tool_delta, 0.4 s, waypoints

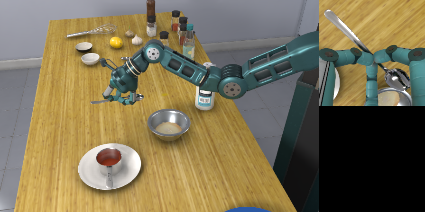R -148 725 988, -31 92 26, 84 13 53, 1, tips 0 -6 135, 10 6 137, -8 5 136. Camera 1749, 0 61 80, 100 0 0

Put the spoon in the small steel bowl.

R389558448548487492499t500502499i494496495m507496495
